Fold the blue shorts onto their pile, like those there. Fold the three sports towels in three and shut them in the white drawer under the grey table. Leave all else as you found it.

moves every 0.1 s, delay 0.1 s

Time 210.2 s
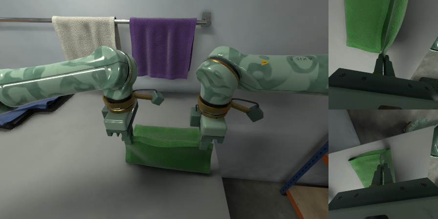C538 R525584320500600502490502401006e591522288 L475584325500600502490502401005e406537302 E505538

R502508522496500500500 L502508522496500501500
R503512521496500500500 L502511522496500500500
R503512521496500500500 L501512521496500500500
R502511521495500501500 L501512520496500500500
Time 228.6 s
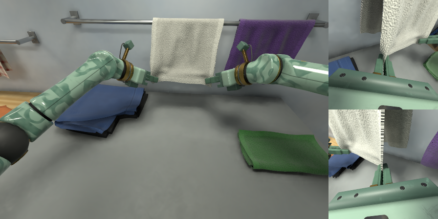C538 R540568385445550567580509559003e602531283 L492568390567549556568490427004e414561302 E505538

hold
hold
hold
hold
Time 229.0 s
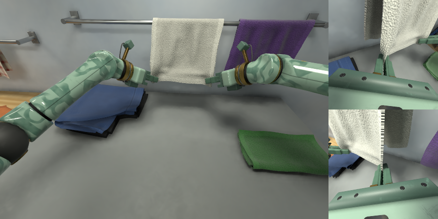C538 R540568385445550567580509559003e602531284 L492568390567549556568491427004e414561302 E505538

hold
hold
hold
hold
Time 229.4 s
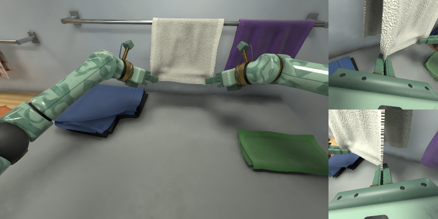C538 R540568385445550567580509559003e602531284 L492568390567549556568491427004e414561302 E505538

hold
hold
hold
hold
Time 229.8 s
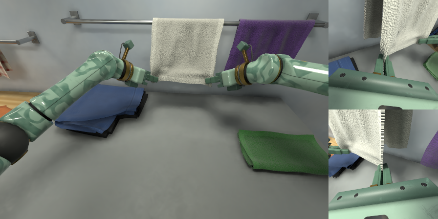C538 R540568385445550567580509559003e602531284 L492568390567549556568491427004e414561302 E505538

hold
hold
hold
hold
